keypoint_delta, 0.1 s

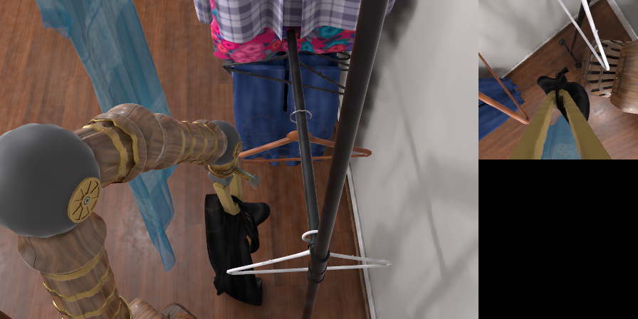R -71 1247 647, 5 100 8, -43 9 -90, 3. Camera 2142, -4 85 53, 100 5 0

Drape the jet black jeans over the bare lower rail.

R499454498497501495499500504
